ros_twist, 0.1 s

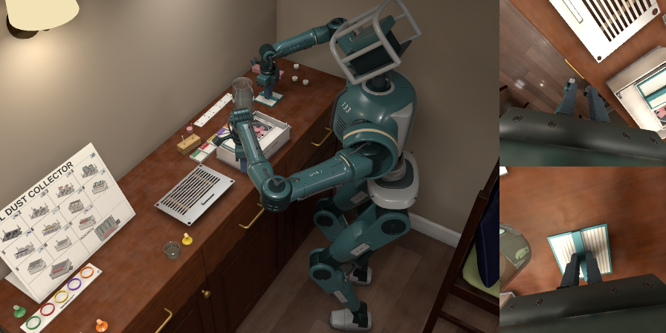R 443 -411 19, -1 0 -100, -42 -91 0, 13. L 445 152 132, 0 0 -100, 17 -99 0, 22. Base. Camera 169 1394 1359, 15 -70 -70, -99 -17 -4

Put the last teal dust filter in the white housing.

right_twist: {linear: {x: 0.000, y: 0.002, z: 0.031}, angular: {x: 0.00, y: 0.00, z: 0.00}}
right_gripper: {position: 0.000}
left_twist: {linear: {x: 0.000, y: 0.000, z: 0.000}, angular: {x: 0.00, y: 0.00, z: 0.00}}
left_gripper: {position: 0.022}
cmd_vel: {linear: {x: 0.000, y: 0.000}, angular: {z: 0.00}}
